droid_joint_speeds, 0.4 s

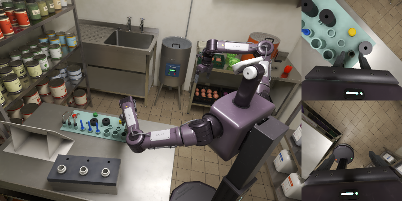R joints -34 143 46 99 -79 40 140, 484 -242 354, 0 0 -100, 0 -100 0, 110. L joints 57 50 -57 80 -71 -27 100, 608 312 92, 35 -2 -94, -9 -100 -1, 44. Torso joints 751. Base. Camera -270 779 1109, 62 -47 -63, -57 -82 6

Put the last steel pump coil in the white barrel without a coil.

[0.00, 0.00, 0.00, 0.00, 0.00, 0.00, 0.00, 0.00, -0.02, -0.01, -0.01, -0.03, 0.04, 0.01, -0.05, 0.60, 0.000, 0.000, 0.000, 0.000]
